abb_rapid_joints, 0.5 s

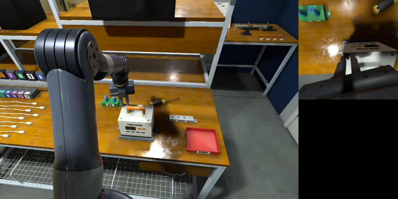R joints -2 38 80 0 63 168, 541 20 151, -2 -1 -100, 26 -97 0, 16. Torso joints 575. Base. Camera -9 -187 710, 72 11 -68, 13 -99 -3
MoveAbsJ [-2.5,38.3,79.8,-0.5,62.8,167.6], vmax, fine, tool0;
g_MoveTo 15.5;
Set_torso [575.3];
Set_base [0.0,0.0,0.0];

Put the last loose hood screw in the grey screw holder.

MoveAbsJ [-2.5,38.2,79.9,-0.5,62.9,167.7], vmax, fine, tool0;
g_MoveTo 0.0;
Set_base [-0.1,0.0,0.0];
